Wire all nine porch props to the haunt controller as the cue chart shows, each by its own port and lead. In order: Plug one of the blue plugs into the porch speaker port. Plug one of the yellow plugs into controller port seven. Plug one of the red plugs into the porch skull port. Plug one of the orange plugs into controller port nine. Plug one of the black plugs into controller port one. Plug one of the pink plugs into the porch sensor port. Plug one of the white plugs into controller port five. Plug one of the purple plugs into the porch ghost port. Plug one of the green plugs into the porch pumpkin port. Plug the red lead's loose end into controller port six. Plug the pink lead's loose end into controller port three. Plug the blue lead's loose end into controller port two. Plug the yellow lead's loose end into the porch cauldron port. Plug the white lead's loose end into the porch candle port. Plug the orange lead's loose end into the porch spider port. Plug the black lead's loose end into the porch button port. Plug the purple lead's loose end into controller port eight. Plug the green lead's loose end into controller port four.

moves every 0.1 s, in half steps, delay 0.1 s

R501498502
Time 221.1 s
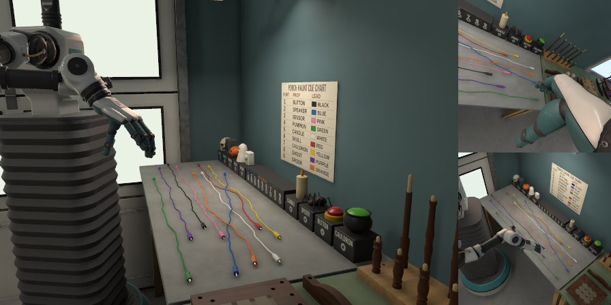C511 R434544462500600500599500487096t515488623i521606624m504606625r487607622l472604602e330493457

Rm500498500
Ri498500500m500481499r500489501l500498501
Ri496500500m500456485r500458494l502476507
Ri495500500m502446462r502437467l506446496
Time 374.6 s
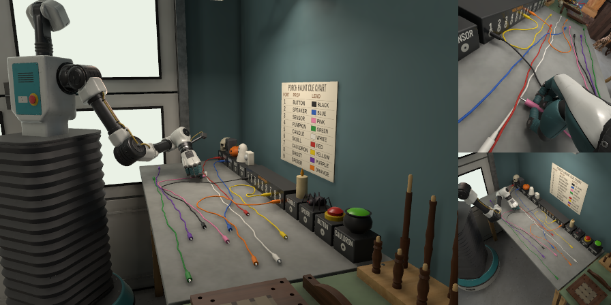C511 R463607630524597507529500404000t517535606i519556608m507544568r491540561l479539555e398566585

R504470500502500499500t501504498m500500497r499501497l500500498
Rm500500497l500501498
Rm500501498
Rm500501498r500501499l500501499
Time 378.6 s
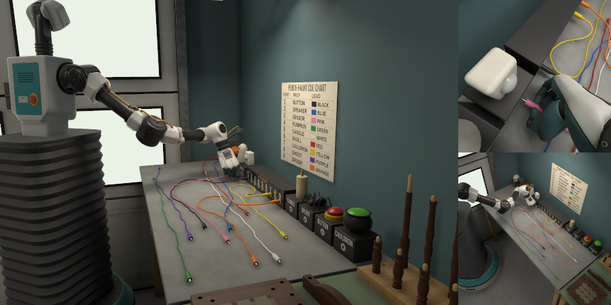C511 R503606630513590541538534414001t517535606i519556608m507545562r490543556l478542551e421546584

Rt502506498i501494497
R501496502t502507497i502493496
Rt502508496i502492495
Rt502509496i502491495
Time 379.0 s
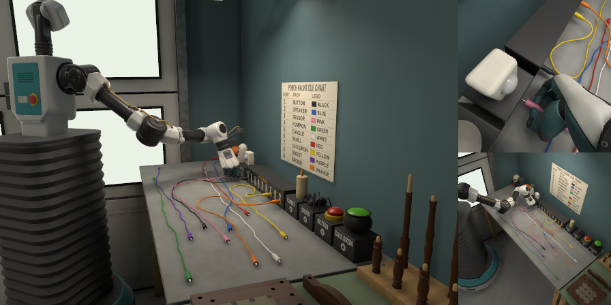C511 R503606630513590542538534414001t517535606i519556608m507545562r490543556l478542551e421546584

Rt503516491i502485490m500500501l500500501
Rt504523485i504478484
R501494502i504478483
R502494503t505523485i505477483l501500500
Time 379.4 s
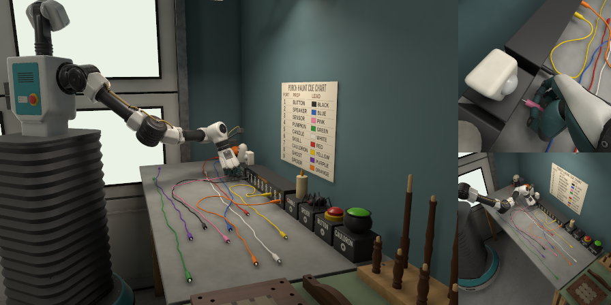C511 R503606630513590541538534414000t517536605i519556607m507545563r490543556l478542551e421546585

R504494502
R505494504m500500499
R507494503
R508494505
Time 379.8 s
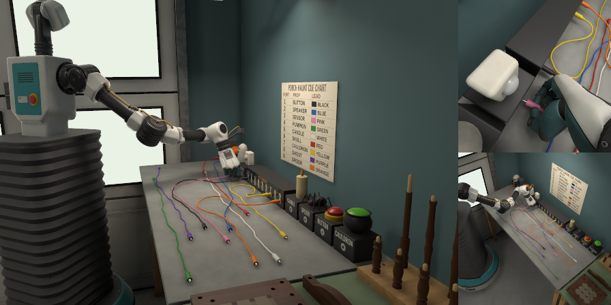C511 R503606630513590541538534414000t517536605i519556607m507545563r490543556l478542551e421546585

hold
hold
hold
hold
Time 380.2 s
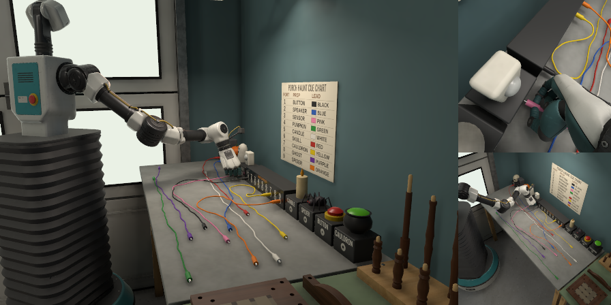C511 R504606631513590541538534414000t517536605i519556608m507545562r490543556l478542551e421547586

hold
R505492504499508498500
R509490507499516498500
R511490510502518499500
R512490509502516499500
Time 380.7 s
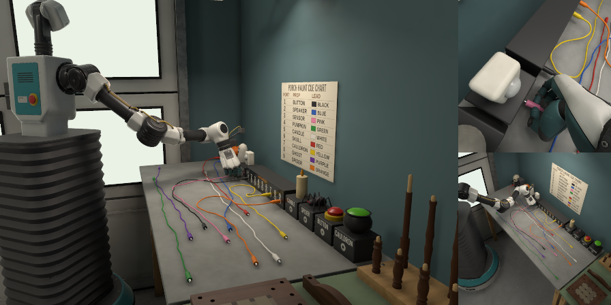C511 R504606631515590540533534412000t516536605i519556608m507545562r490543556l478542551e420547588

R515490510
R517488509499506498500
R517486509t506523484
R514488508
